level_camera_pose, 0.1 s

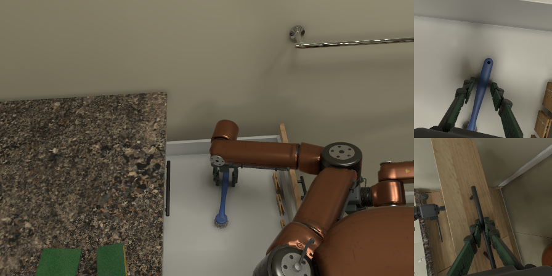R 307 1177 655, -85 49 22, 50 86 2, 11. L 25 1188 750, 0 100 -1, 99 0 -11, 44. Camera 1215, -3 78 63, 100 4 0
R577794414415549522550586502011 L506797438500600499599500489044

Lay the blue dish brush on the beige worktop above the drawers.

R577794414415549522550586502000 L506798438501600500599499489005
